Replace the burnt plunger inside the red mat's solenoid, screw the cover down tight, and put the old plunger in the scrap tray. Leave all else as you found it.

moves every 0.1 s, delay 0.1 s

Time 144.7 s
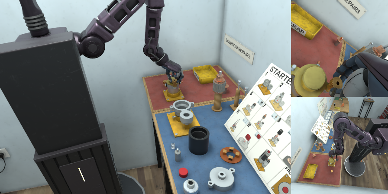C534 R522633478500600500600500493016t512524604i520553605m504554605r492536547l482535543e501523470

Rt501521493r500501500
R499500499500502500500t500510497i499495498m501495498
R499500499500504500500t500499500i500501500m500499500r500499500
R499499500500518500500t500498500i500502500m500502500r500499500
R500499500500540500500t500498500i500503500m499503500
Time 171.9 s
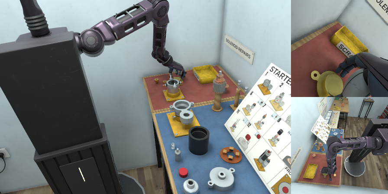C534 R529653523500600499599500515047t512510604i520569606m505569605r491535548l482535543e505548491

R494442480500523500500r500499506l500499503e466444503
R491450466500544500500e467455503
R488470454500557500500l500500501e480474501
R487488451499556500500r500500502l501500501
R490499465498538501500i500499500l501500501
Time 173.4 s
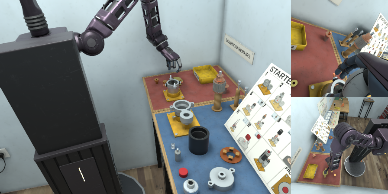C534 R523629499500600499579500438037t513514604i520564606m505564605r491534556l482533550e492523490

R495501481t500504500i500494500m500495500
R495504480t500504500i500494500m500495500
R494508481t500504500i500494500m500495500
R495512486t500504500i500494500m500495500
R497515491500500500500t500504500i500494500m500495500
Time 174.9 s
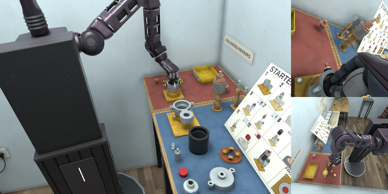C534 R520638488500600500579500438005t513528604i520544606m506547605r491534553l482533549e496529490

R498492500i499494498r500500498e494493501
R498483500r500500498l500500498e489485499
R499468499t501512496i498494498r500500498l500500498e483472492
R503456502500499500500m500493497r500500498e485466477
R520460513500496500500t501513495m500492496r500500498l500500498e493475474
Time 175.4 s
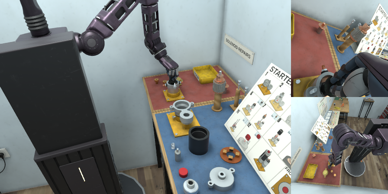C534 R520632488500600500579500438004t513529604i520542605m505547605r492534551l482534546e492524490

R540472525500492500500t501514495i498493497r500501498
R555486535500486500500l500501498
R560495539500481500500r500501499
R560499539500478499500i499494498m500491496r500501499
R559502539500478499500
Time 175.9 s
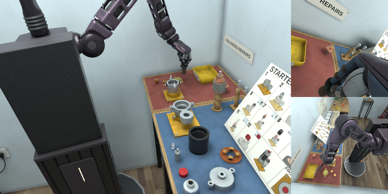C534 R540620501499600500588501452003t512529604i519542605m505548605r492535548l482534543e495521481

R556511537500478499500
R551524533501479499500
R534533522501482499500
R518534512501486499500
R505523504500492499500
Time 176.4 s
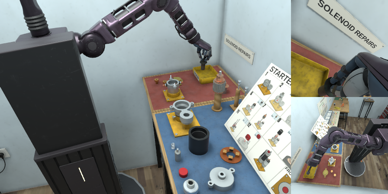C534 R566628517499600500599501485003t512529604i520542605m506548606r492535547l482535543e507540481

hold
hold
hold
hold
R500504500i498495498m499490495r500501499
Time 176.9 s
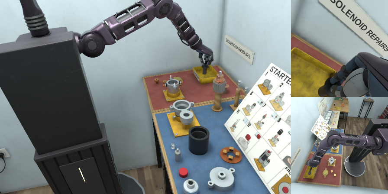C534 R567634518499600499600501492003t512529604i520542605m506548606r492535547l482535543e509545481

R501510501
R501520501
R500526500501500499500
R499523500
R498514500
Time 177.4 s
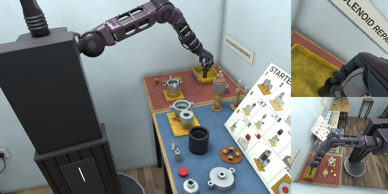C534 R568641518500600500600500492003t512529604i520542605m506548606r492536547l482535543e511552482

R498505500
hold
hold
hold
Rt502510497i499497499m499492496
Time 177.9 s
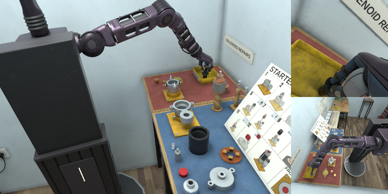C534 R568645518500600500600500492003t512529604i520542605m506548606r492536547l482535543e511555482

Rt501503499i500499500m500497499
Rt500499500i500501500m500501500
Rt500497500i500503500m500503500
Rt500496500i500506500m500505500
Rt500490500i500519499m500510499r500499504l500500502
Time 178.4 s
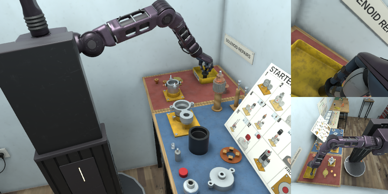C534 R568645518500600500600500492006t513526604i520541605m505549606r492536547l482535543e511555482

Rt500493500i500517499m500508500r500499503l500499502
Rt500498500i500510500m500504500r500498506l501498505
Rr500500503l500499503
Ri500499500r500500503
R499497500r500500502l500500501
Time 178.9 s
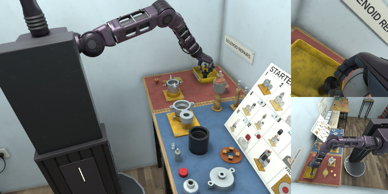C534 R568645518500600500600500492026t513520604i520559606m505558605r492534552l482533547e511555482

R499489500500503500500l500500501
R500481497500507500500l500500501
R507477482500513500500r500499502l501500502
R515479466500516500500
R522486453499518500500
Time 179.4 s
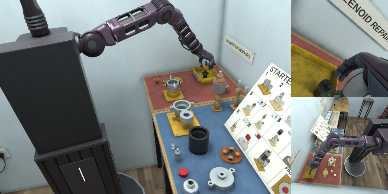C534 R569639516500600500599500483024t513521604i520557605m505558605r492534555l482533549e511551482

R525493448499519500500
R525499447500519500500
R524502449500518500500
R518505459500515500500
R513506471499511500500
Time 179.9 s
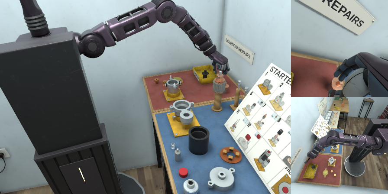C534 R581636492500600501589501454024t513521604i520557605m505558605r492533556l483533550e512550477

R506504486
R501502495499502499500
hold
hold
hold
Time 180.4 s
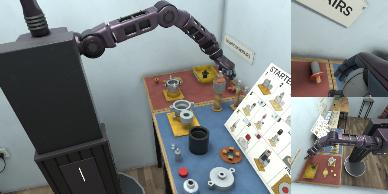C534 R585638484500600500583500445024t513521604i520558605m505558605r492533556l483533550e513554475

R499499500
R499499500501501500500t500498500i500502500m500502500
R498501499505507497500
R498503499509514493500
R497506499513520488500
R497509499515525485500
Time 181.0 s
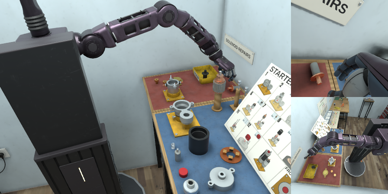C534 R585639484504600506578500438028t513519604i520559605m505560605r492533556l483533550e513554476

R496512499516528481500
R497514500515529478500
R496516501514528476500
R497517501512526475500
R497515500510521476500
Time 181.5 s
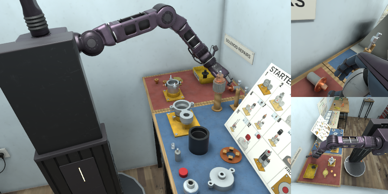C534 R585645484542589519543499410028t513519604i520559605m505560605r492533556l483533550e512558481

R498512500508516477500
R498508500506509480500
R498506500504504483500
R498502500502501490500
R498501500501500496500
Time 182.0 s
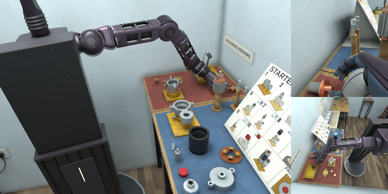C534 R586650484574565515521499402028t513519604i520559605m505560605r492533556l483533550e514570479

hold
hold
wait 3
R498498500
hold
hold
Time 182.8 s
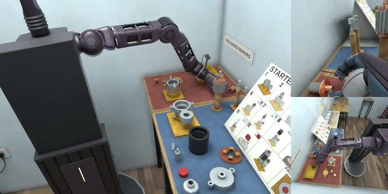C534 R586650484576563516521500402028t513519604i520559605m505560605r492533556l483533550e514571479

hold
R506503502t500505500i500496500m500495500
R512508504
R511511503500499499500t500505500i500496500m500495500
R505510501t500504500i500496500m500494500
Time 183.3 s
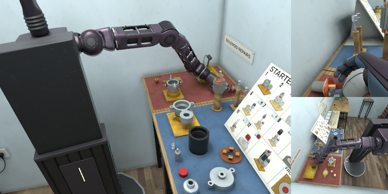C534 R589652485576563516521500402020t513523604i520556605m505555605r492533556l483533550e514575477

R501506500t500504500i500496500m500495500
R499504500t500504500i500495500m500494500
Rt500504500i500495500m500494500
Rt500504500i500495500m500494500
Rt500499500i500495500m500500499
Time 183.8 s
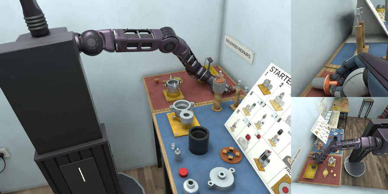C534 R590655486577562517522499402009t513527605i520549605m506548606r492533556l483533550e514581475

Ri500495500
Rt500506498i499499499m499495498r500500499
Rt500510498r500500498l500500498
Rt500508498r500500497
Rl500500498
